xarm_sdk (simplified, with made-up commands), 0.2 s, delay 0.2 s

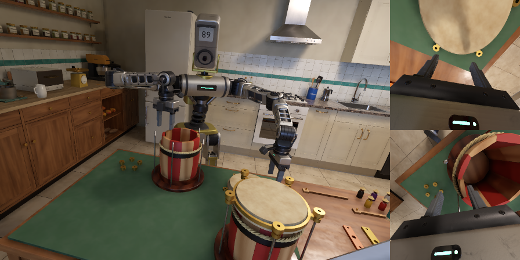R 361 -264 245, 0 0 -100, 70 71 0, 57. L 596 190 87, 0 0 -100, -97 24 0, 75. Base. Camera 1242 -377 572, -90 26 -36, 25 97 8
right.set_servo_cartesian([361.2, -263.5, 244.5, 179.8, 0.0, 135.2])
right.set_gripper_position(442)
left.set_servo_cartesian([596.4, 190.2, 86.8, -179.9, 0.0, -103.7])
left.set_gripper_position(578)
base.move(0.0, 0.0, 0.0)

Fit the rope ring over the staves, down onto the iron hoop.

right.set_servo_cartesian([361.9, -263.9, 200.2, 179.9, 0.0, 135.4])
left.set_servo_cartesian([596.5, 190.4, 86.6, -179.9, 0.0, -103.7])
